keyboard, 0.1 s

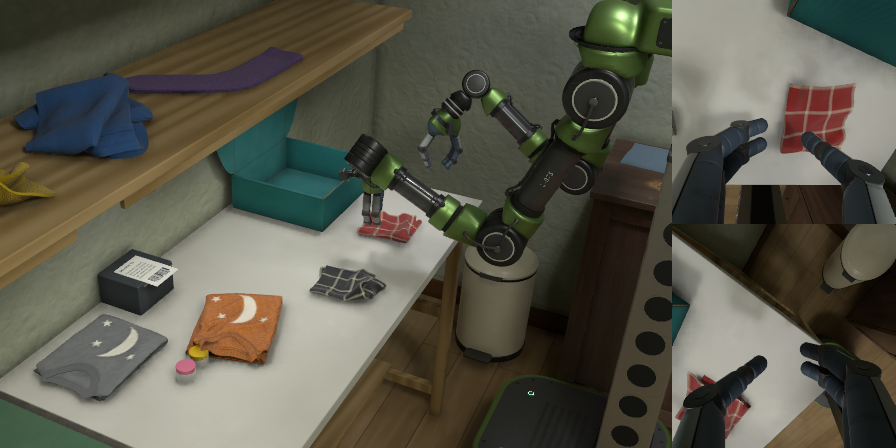R 305 943 2015, -7 100 2, 96 6 26, 36, tips 0 -27 146, 12 26 147, -12 25 147. L 126 955 1739, 9 98 20, 26 -21 94, 36, tips 0 27 146, 12 -26 147, -12 -26 147. Base. Camera 1040, 1 49 87, 100 -3 0

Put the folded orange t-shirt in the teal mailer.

-
